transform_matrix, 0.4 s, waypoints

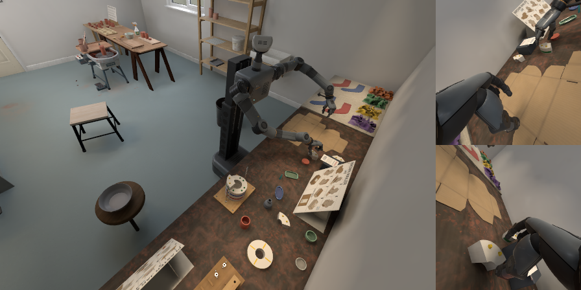R 654 149 809, 40 10 -91, 49 82 31, 40, tips 17 8 123, 27 85 125, 6 44 75, -13 41 67. L 518 540 907, 3 -4 -100, -90 44 -5, 31, tips 16 -14 123, 26 -78 125, 6 -44 75, -13 -40 66. Base. Camera 788 -1113 1859, -48 50 -72, 69 72 4
right matrix: -0.773 0.491 0.402 0.654 0.569 0.816 0.099 0.149 -0.279 0.305 -0.910 0.809; gripper: 0.040; thumb: 0.017 0.008 0.123; index: 0.027 0.085 0.125; middle: 0.006 0.044 0.075; ring: -0.013 0.041 0.067
left matrix: -0.443 -0.896 0.033 0.518 -0.896 0.442 -0.038 0.540 0.019 -0.047 -0.999 0.907; gripper: 0.031; thumb: 0.016 -0.014 0.123; index: 0.026 -0.078 0.125; middle: 0.006 -0.044 0.075; ring: -0.013 -0.040 0.066
base: 0.000 0.000 0.000

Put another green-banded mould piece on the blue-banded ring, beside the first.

right matrix: -0.778 0.484 0.400 0.650 0.562 0.821 0.102 0.154 -0.279 0.305 -0.911 0.768; thumb: 0.017 0.007 0.123; ring: -0.013 0.041 0.066
left thumb: 0.016 -0.013 0.123; index: 0.026 -0.079 0.125; middle: 0.006 -0.044 0.074
